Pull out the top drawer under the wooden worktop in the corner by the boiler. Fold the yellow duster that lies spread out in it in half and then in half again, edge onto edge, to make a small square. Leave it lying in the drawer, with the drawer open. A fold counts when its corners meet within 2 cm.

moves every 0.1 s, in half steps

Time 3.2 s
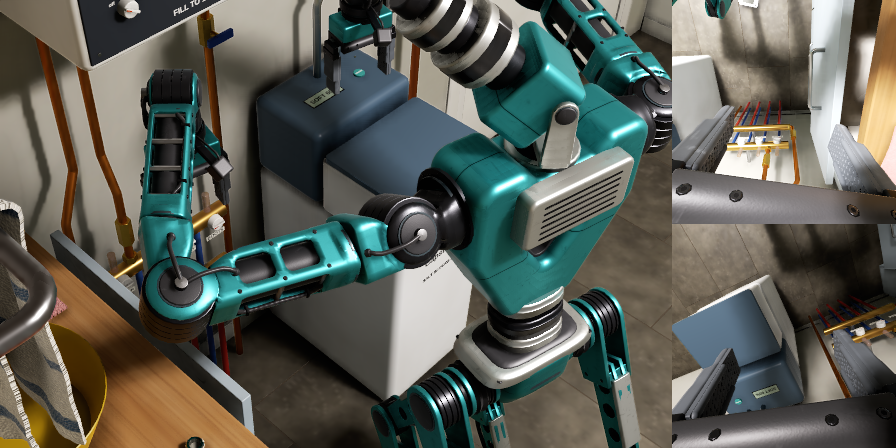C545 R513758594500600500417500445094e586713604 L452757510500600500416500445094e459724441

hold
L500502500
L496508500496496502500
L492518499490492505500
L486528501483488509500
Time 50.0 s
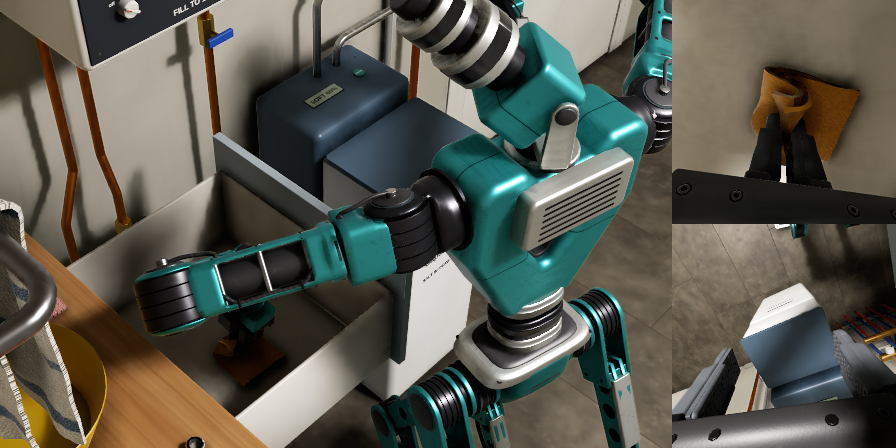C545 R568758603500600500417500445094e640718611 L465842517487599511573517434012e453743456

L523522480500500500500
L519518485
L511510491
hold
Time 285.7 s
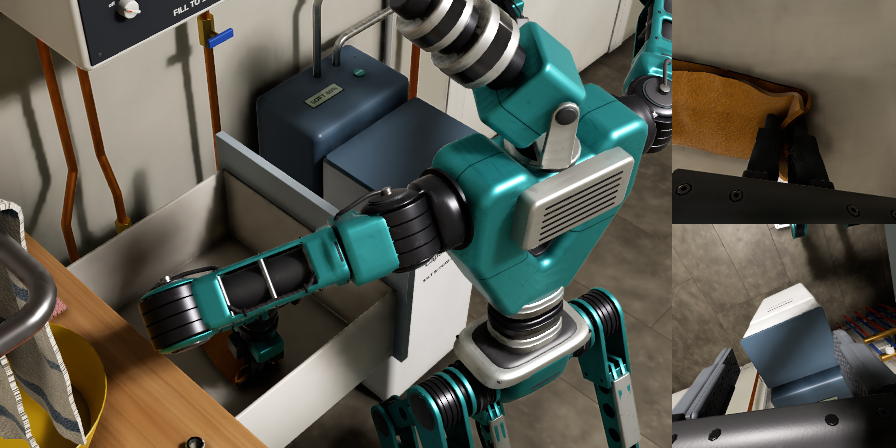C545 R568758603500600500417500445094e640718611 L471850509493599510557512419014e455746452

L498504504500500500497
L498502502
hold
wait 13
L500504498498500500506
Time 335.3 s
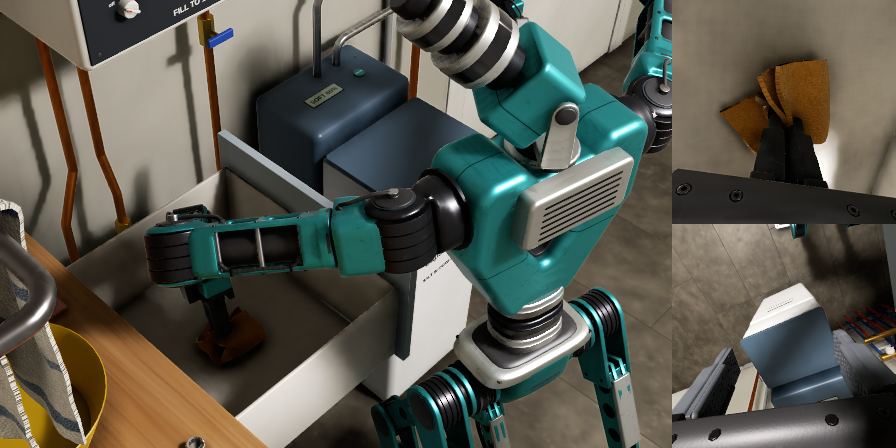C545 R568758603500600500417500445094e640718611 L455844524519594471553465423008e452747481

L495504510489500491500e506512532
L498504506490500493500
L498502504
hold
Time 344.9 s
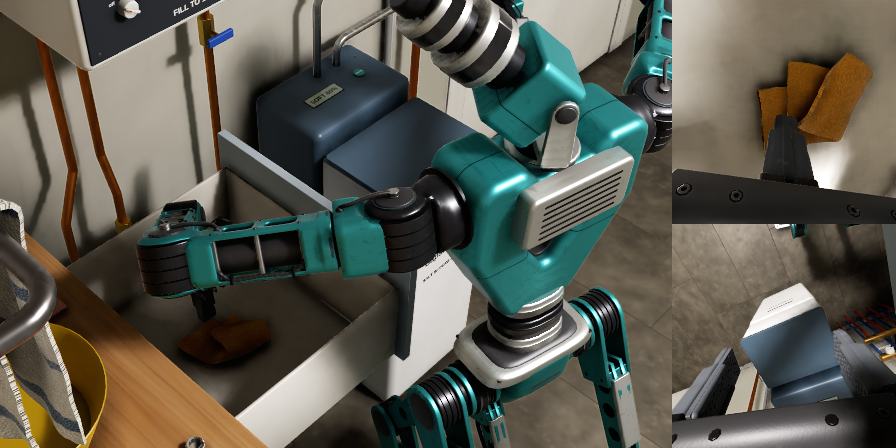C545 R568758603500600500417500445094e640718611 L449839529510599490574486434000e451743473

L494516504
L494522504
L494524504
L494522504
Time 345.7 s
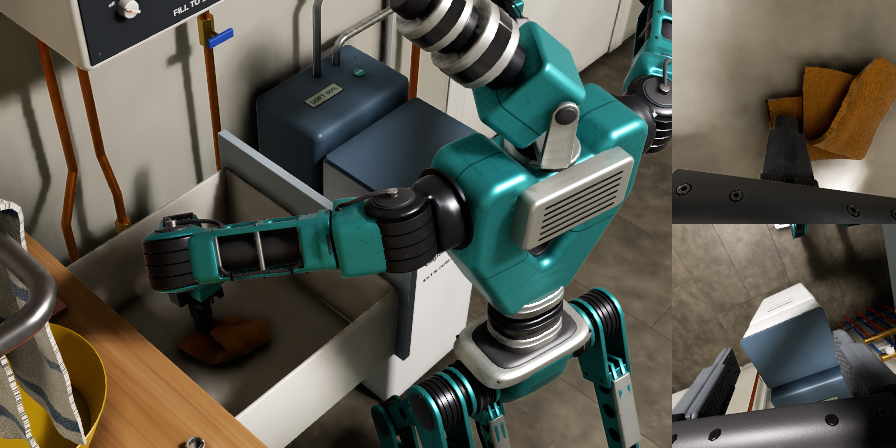C545 R568758603500600500417500445094e640718611 L446848530510599490574486434000e452747478

L500512500
L502512500
L500512500500500500510
L502506500500500500507
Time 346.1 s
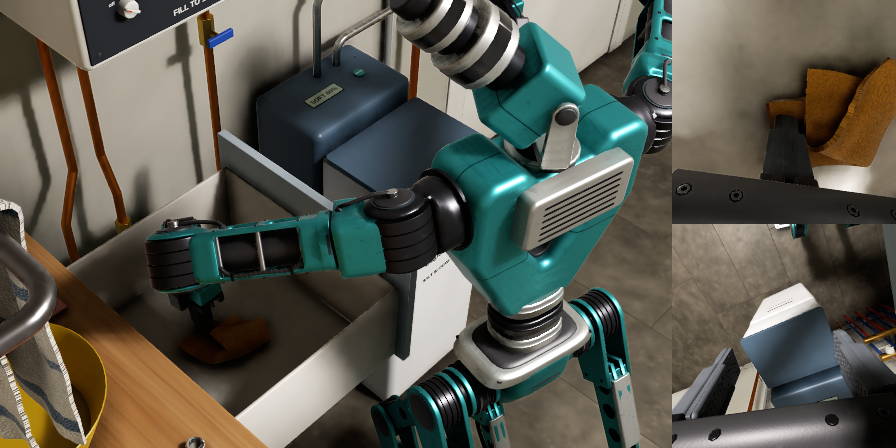C545 R568758603500600500417500445094e640718611 L447850530510599490574486434000e452748479

L504502498500500500510
L502504496
L504504494500500500512
L504502494
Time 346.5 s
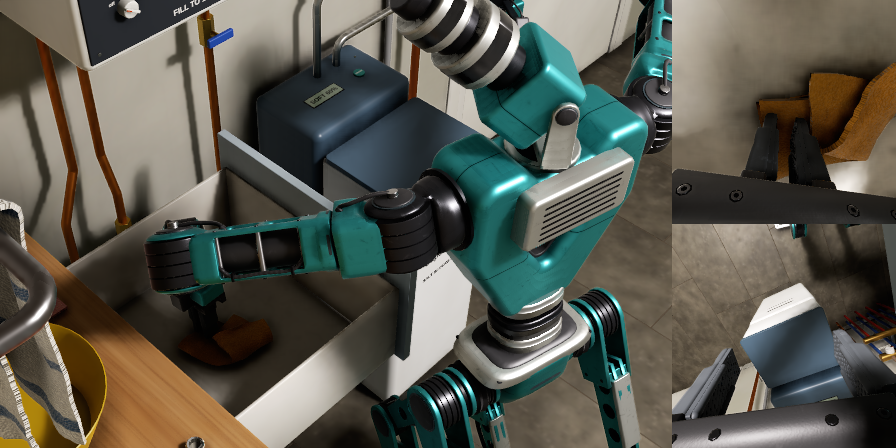C545 R568758603500600500417500445094e640718611 L447849529510599491574486434016e452748479

L504504494500500500505
L506504494
L504502494500500500505
L505504492
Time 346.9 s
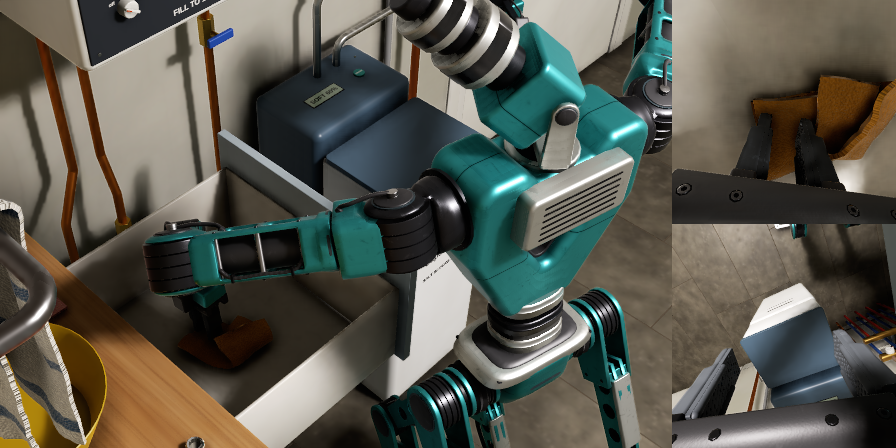C545 R568758603500600500417500445094e640718611 L448849528510599491574487434026e452748477

L505504492500500500506
L507504492
L504504494500500500506
L507504492502500502500
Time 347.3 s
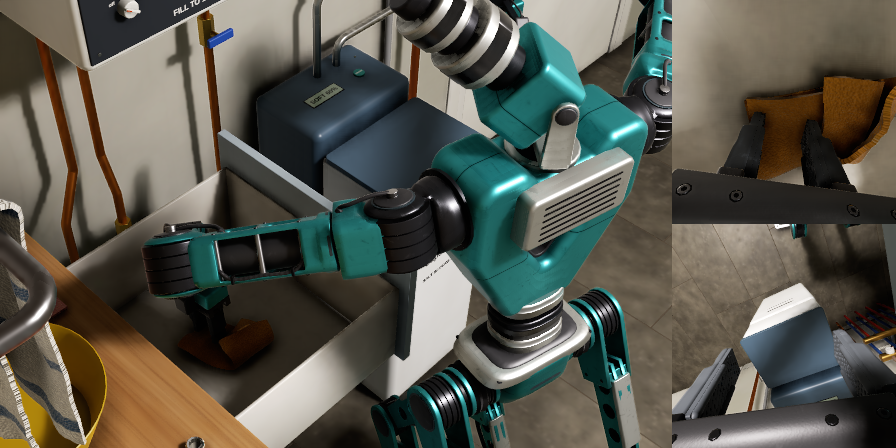C545 R568758603500600500417500445094e640718611 L449849528510599492574487434038e452748476

L505504492502500502506
L507504492500500502500
L505504492502500502506
L507504492
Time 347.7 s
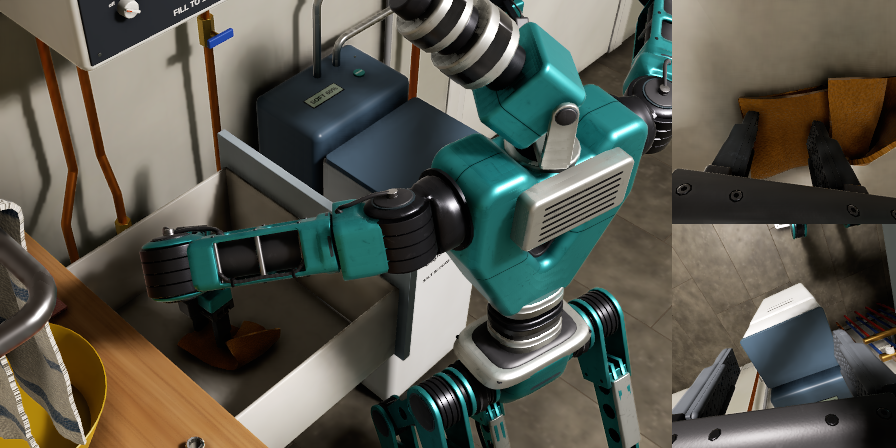C545 R568758603500600500417500445094e640718611 L450849527507600494574491433050e451747474

L505504492500500502506
L507504492500500502500
L505504492
L504504494500500500500
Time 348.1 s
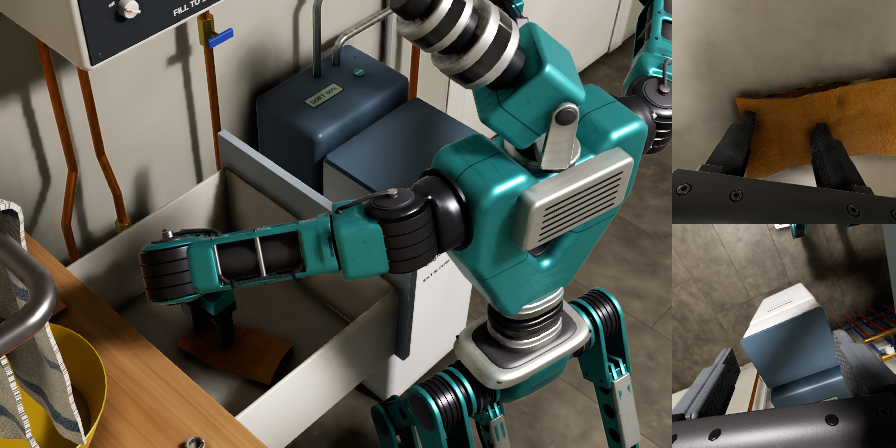C545 R568758603500600500417500445094e640718611 L451849526506600495574493434056e451747473

hold
hold
hold
L502496496
L502488496
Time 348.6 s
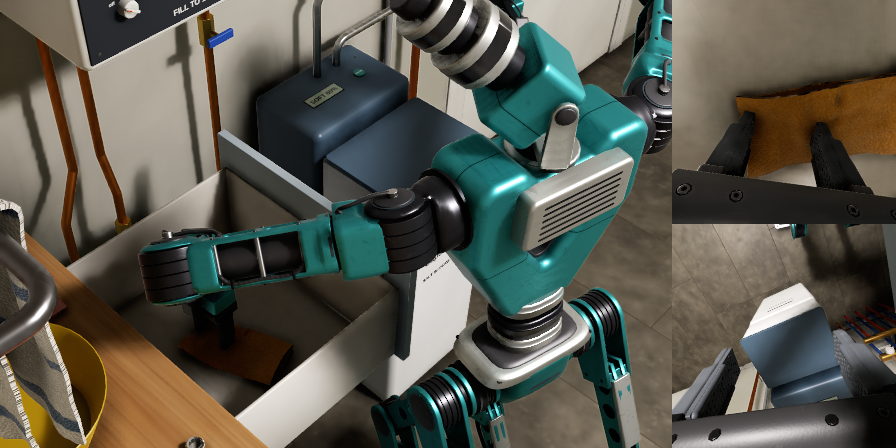C545 R568758603500600500417500445094e640718611 L452849526506600495574493433056e451746472

L500480496
L502476498500498500503
L506474500500496500500
L510472499498494498512
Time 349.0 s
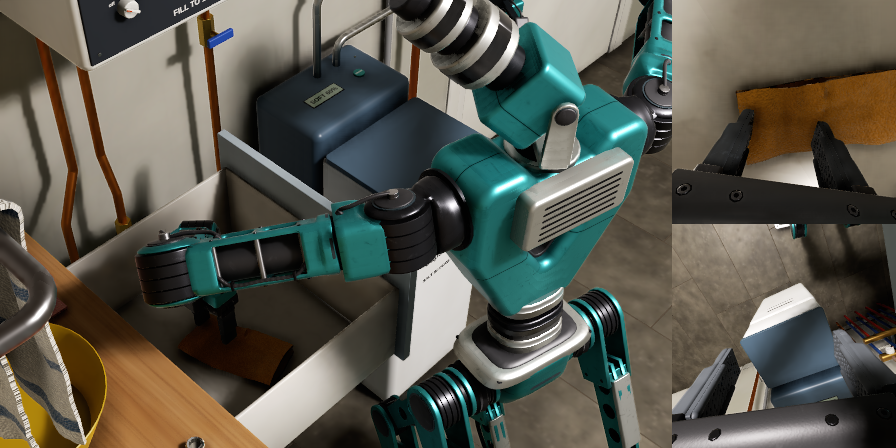C545 R568758603500600500417500445094e640718611 L452844525506600495575493435059e451744469

L516468499498490498500
L524466500498486496509
L530466498496484496500
L530464498496484496509
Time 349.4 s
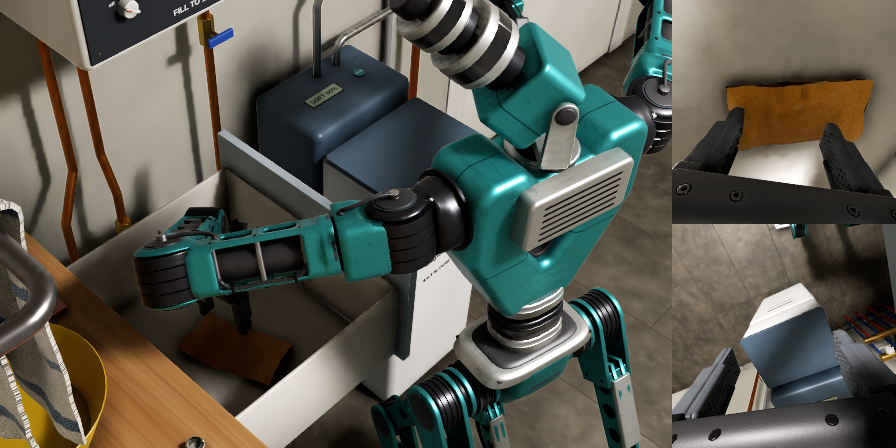C545 R568758603500600500417500445094e640718611 L458835525509599494582489444081e451741466

L528464498498482496500
L528466498498484496505
L524472498498486498500e500488496
L518480499498490498500e500490498
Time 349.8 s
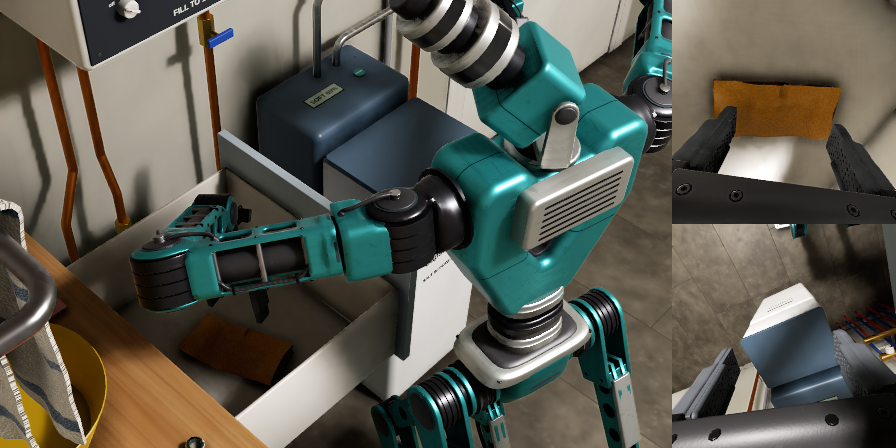C545 R568758603500600500417500445094e640718611 L463829524512599494587487453090e451739464

L510490499498494498500e500496500
hold
hold
hold
L492506503500502500496
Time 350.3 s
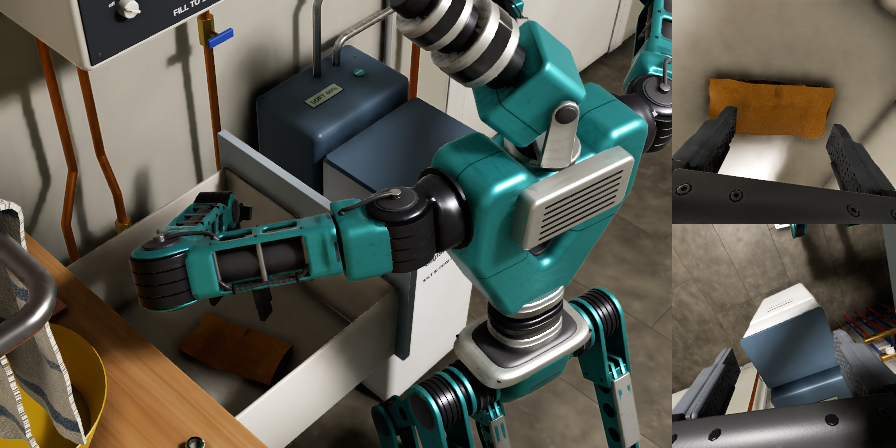C545 R568758603500600500417500445094e640718611 L465828524513599493588486456090e451738463

L483514507500504500490
L479522511502504502500
L475524512502504502485
L473524510500506502500
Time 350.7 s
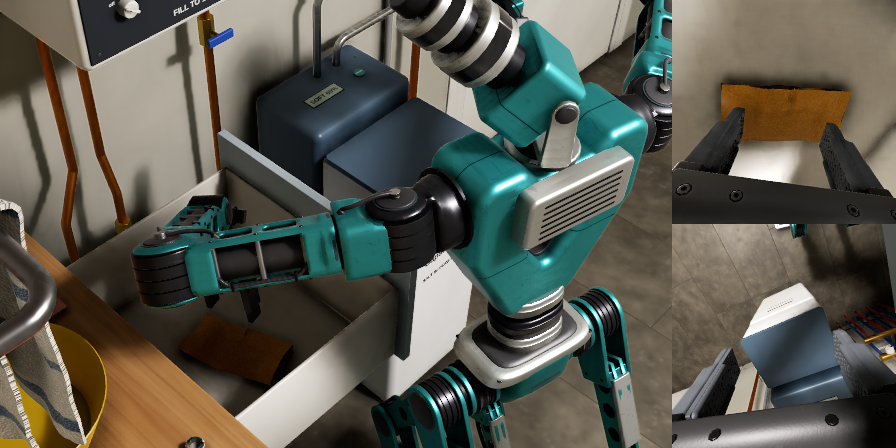C545 R568758603500600500417500445094e640718611 L460832526512599494587487453075e451740466

L473524512502506502495
L473524510502504502500
L473524510500504502494
L473524512500506502500
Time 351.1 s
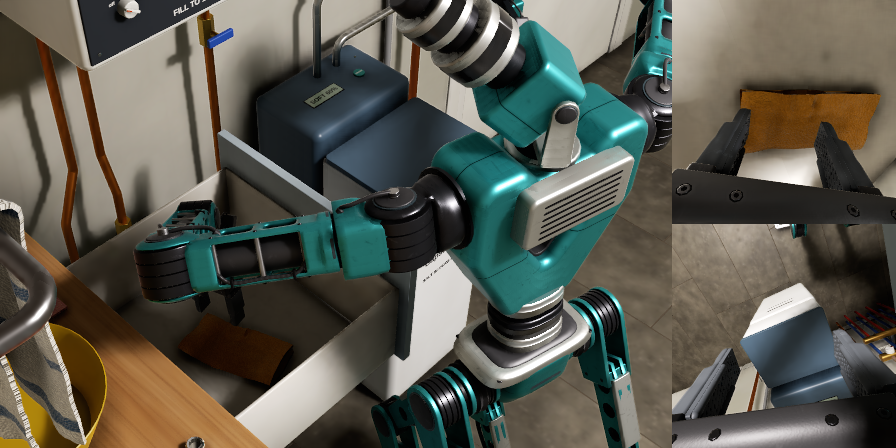C545 R568758603500600500417500445094e640718611 L454837529510599494586488450064e451742471

L475524512502506502495
L477524508
L479524509502504500500
L485520507
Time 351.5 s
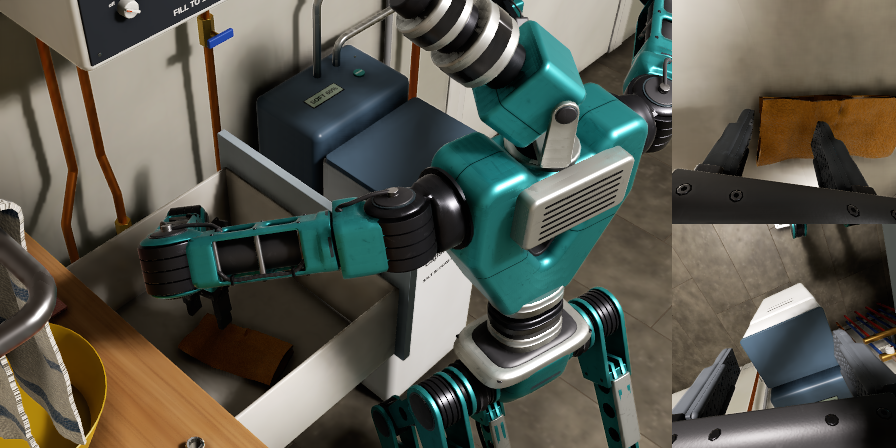C545 R568758603500600500417500445094e640718611 L449843531509599494584489446059e451745475

L496516502500500502500
L500514500
L500514500
L500514500
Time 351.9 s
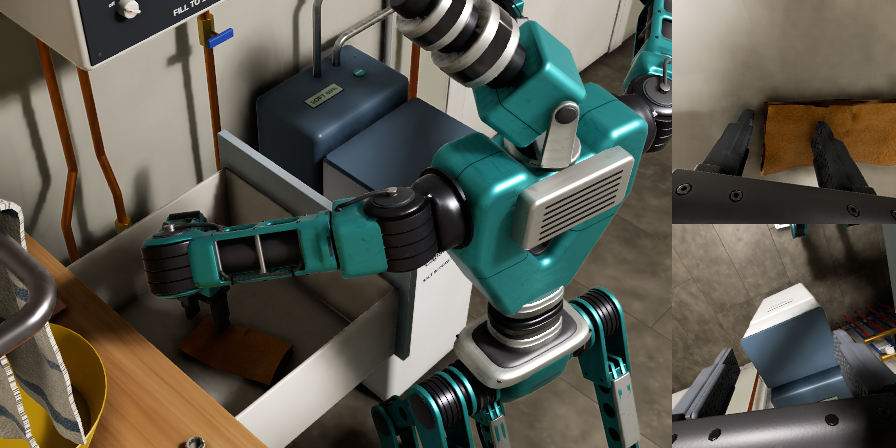C545 R568758603500600500417500445094e640718611 L448846531508599494584490446059e452747476

L500514500502500500500e500500506
L500514500
L500514500500500502497
L500514498500500502500
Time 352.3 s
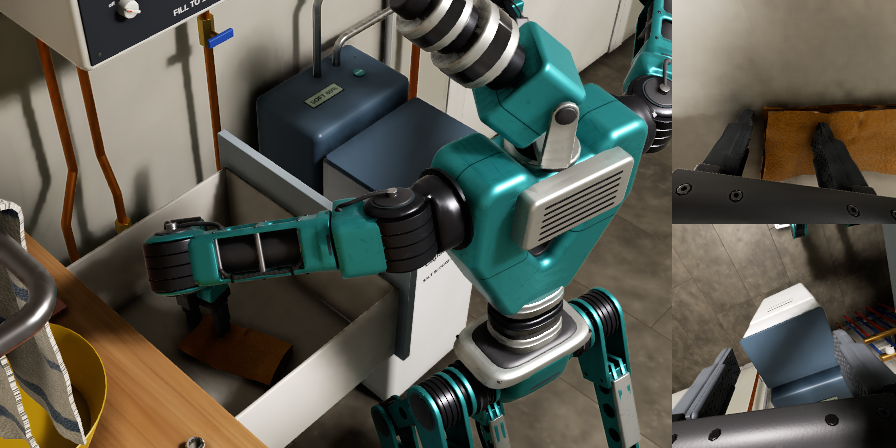C545 R568758603500600500417500445094e640718611 L448849531508600495584491446059e452748478

L500512498
L500508500
hold
hold
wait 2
